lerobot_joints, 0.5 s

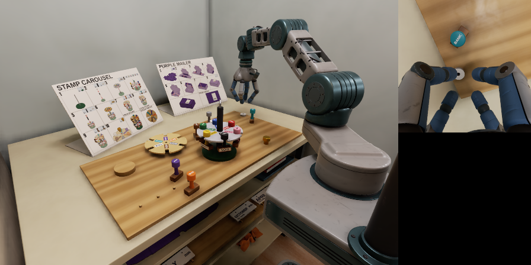R joints 42 -22 50 56 0 75 -49, 659 -286 112, -1 0 -100, 88 48 -1, 40, tips 0 -30 158, 29 0 157, 0 30 157, -29 0 158. Torso joints 584. Base. Camera -85 543 452, 73 -53 -43, -60 -80 -2
{"j1.pos": 41.9, "j2.pos": -21.7, "j3.pos": 49.9, "j4.pos": 56.1, "j5.pos": -0.2, "j6.pos": 74.6, "j7.pos": -48.8, "grip.pos": 25, "thumb_x.pos": 0.0, "thumb_y.pos": -29.7, "thumb_z.pos": 157.6, "index_x.pos": 29.2, "index_y.pos": 0.0, "index_z.pos": 157.2, "middle_x.pos": 0.0, "middle_y.pos": 29.6, "middle_z.pos": 157.5, "ring_x.pos": -29.4, "ring_y.pos": 0.0, "ring_z.pos": 157.5, "t1.pos": 584.5, "forward.pos": 0.0, "left.pos": 0.0, "turn_left.pos": 0.0}

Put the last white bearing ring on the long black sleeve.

{"j1.pos": 40.1, "j2.pos": -18.0, "j3.pos": 57.6, "j4.pos": 49.5, "j5.pos": 0.6, "j6.pos": 72.7, "j7.pos": -51.5, "grip.pos": 25, "thumb_x.pos": 0.0, "thumb_y.pos": -30.1, "thumb_z.pos": 157.2, "index_x.pos": 29.4, "index_y.pos": 0.0, "index_z.pos": 157.3, "middle_x.pos": 0.0, "middle_y.pos": 29.8, "middle_z.pos": 157.5, "ring_x.pos": -29.9, "ring_y.pos": 0.0, "ring_z.pos": 157.4, "t1.pos": 584.5, "forward.pos": 0.0, "left.pos": 0.0, "turn_left.pos": 0.0}
